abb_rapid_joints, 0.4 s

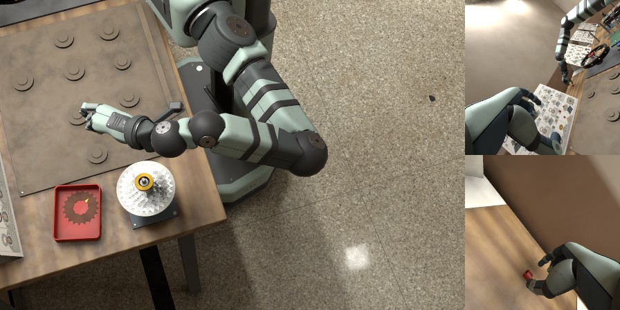R joints 119 34 35 85 38 6 -26, 622 -296 890, -1 0 -100, 98 -22 -1, 17, tips 13 19 104, 13 60 105, 5 36 62, -8 34 56. L joints 123 94 93 129 48 -31 -81, 389 231 1121, 27 -39 -88, -50 73 -47, 38, tips 13 -5 96, 13 -75 97, 5 -36 62, -8 -34 56. Torso joints 695. Base. Camera 503 866 2453, -21 -30 -93, -84 54 1
T_ROB_R: MoveAbsJ [119.4,33.6,35.4,85.4,37.5,6.0,-25.7], vmax, fine, tool0;
T_ROB_R: g_MoveTo 16.9;
T_ROB_R: Set_thumb [12.8,18.8,104.4];
T_ROB_R: Set_index [13.0,60.1,105.0];
T_ROB_R: Set_middle [5.3,36.5,62.4];
T_ROB_R: Set_ring [-8.2,33.9,55.7];
T_ROB_L: MoveAbsJ [123.1,93.6,93.2,128.8,48.1,-31.3,-80.7], vmax, fine, tool0;
T_ROB_L: g_MoveTo 38.1;
T_ROB_L: Set_thumb [12.8,-4.8,96.1];
T_ROB_L: Set_index [12.8,-74.5,96.7];
T_ROB_L: Set_middle [5.3,-36.3,62.3];
T_ROB_L: Set_ring [-8.4,-33.7,55.5];
Set_torso [695.0];
Set_base [0.0,0.0,0.0];

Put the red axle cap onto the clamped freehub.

T_ROB_R: MoveAbsJ [117.8,32.4,35.8,84.8,39.2,7.6,-21.7], vmax, fine, tool0;
T_ROB_R: g_MoveTo 17.5;
T_ROB_R: Set_thumb [12.9,18.2,104.5];
T_ROB_R: Set_index [13.0,61.0,104.9];
T_ROB_R: Set_middle [5.1,36.5,62.7];
T_ROB_R: Set_ring [-8.2,33.9,56.2];
T_ROB_L: g_MoveTo 37.8;
T_ROB_L: Set_thumb [12.8,-4.8,95.2];
T_ROB_L: Set_index [12.8,-74.5,96.8];
T_ROB_L: Set_middle [5.3,-36.4,61.9];
T_ROB_L: Set_ring [-8.4,-33.7,55.6];
Set_base [0.0,0.2,0.0];
